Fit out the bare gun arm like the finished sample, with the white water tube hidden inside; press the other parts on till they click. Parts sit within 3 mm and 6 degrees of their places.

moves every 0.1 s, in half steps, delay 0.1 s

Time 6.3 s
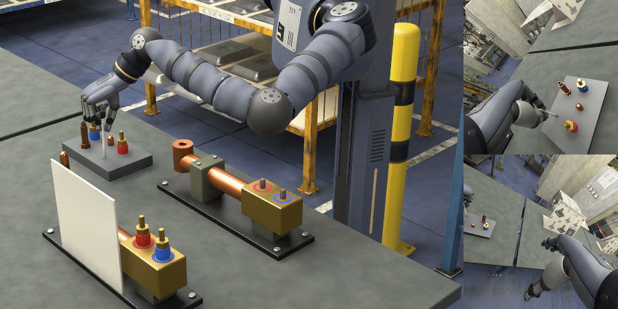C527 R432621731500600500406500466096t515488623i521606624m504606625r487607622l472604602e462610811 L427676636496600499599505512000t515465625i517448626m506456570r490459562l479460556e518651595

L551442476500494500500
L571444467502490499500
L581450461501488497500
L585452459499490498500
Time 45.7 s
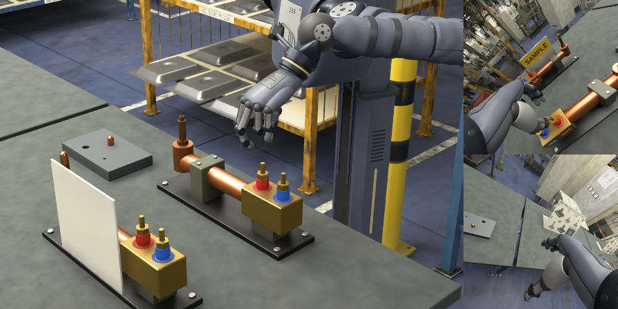C527 R432621731500600500406500466096t515488623i521606624m504606625r487607622l472604602e462610811 L510653572494600499584506554032t515477625i524429626m506430625r490459564l479461558e613618593

L420488579500514500500
L420492579500514500500
L419498577500514500500
L419500577500514500500
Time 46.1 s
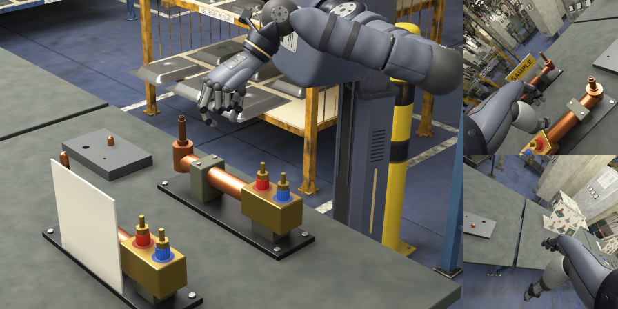C527 R432621731500600500406500466096t515488623i521606624m504606625r487607622l472604602e461610811 L493650588494600499589506545032t515477625i524429626m506430625r490459566l478461560e593627582

L420502579500516500500
L420504579500516500500e376534492
L420508579500514500500
L420510579499514498500
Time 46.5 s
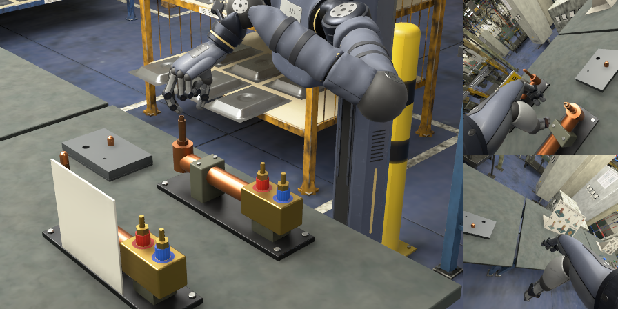C527 R432621731500600500406500466096t515488623i521606624m504606625r487607622l472604602e461610811 L476651605494600500594506535032t515477625i524429626m506430625r490459566l478461560e566637577

L422514578500514500500
L422518578500514500500
L424524577498514501500
L424526577498514501500
